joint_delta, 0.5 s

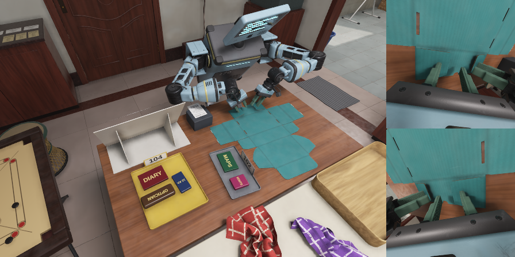R joints 119 44 -78 121 97 -72 71, 442 -76 39, -3 47 -88, 7 -88 -47, 44. L joints 132 36 -93 122 93 -60 91, 434 22 37, 4 -47 -88, 7 -88 47, 44. Torso joints 249. Base. Camera 1304 -646 916, -66 20 -73, 30 95 -2

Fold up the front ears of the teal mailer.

R505503484499501513495501 L496498496498492501501501 T499 B500500500
